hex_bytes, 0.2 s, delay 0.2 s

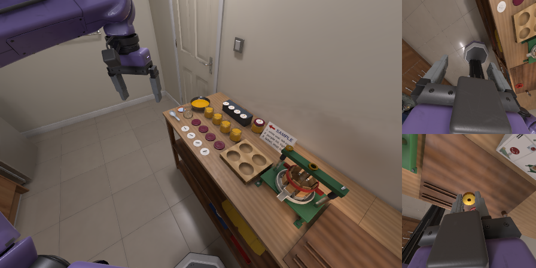R 614 496 20, 1 100 0, 95 -1 -32, 29. L -178 226 385, 0 100 0, 99 0 -11, 94. Base. Camera 708, 0 71 70, 100 0 0

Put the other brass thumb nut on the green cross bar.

A0274470D80C80138ACC9800800800800800800000800800800
